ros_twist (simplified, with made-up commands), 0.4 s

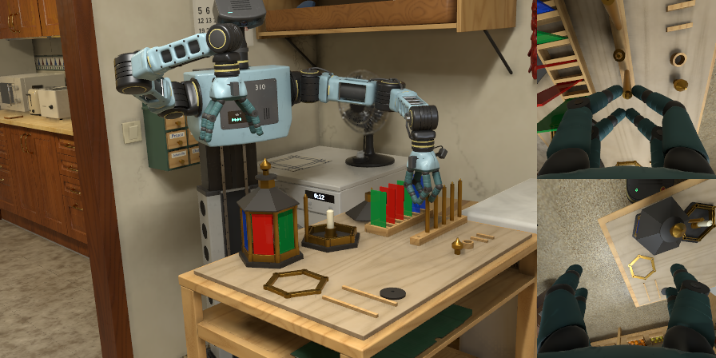R 524 -219 374, 0 0 -100, 0 100 0, 112, tips 19 -66 131, 19 66 131, -19 66 131, -19 -66 131. L 577 307 135, 0 0 -100, 99 16 0, 11, tips 19 14 131, 19 -13 131, -19 -8 131, -19 6 131. Base. Camera 1912 -742 616, -89 39 -24, 42 91 -6

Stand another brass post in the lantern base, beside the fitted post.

right_twist: {linear: {x: 0.000, y: 0.000, z: 0.000}, angular: {x: 0.00, y: 0.00, z: 0.00}}
right_gripper: {position: 0.112}
right_thumb: {thumb_x: 0.000, thumb_y: 0.000, thumb_z: 0.000}
right_index: {index_x: 0.000, index_y: 0.000, index_z: 0.000}
right_middle: {middle_x: 0.000, middle_y: 0.000, middle_z: 0.000}
right_ring: {ring_x: 0.000, ring_y: 0.000, ring_z: 0.000}
left_twist: {linear: {x: 0.000, y: 0.000, z: 0.000}, angular: {x: 0.00, y: 0.00, z: 0.00}}
left_gripper: {position: 0.000}
left_thumb: {thumb_x: 0.000, thumb_y: -0.027, thumb_z: -0.010}
left_index: {index_x: 0.000, index_y: 0.040, index_z: -0.017}
left_middle: {middle_x: 0.000, middle_y: 0.033, middle_z: -0.020}
left_ring: {ring_x: 0.000, ring_y: -0.036, ring_z: -0.020}
cmd_vel: {linear: {x: 0.000, y: 0.000}, angular: {z: 0.000}}
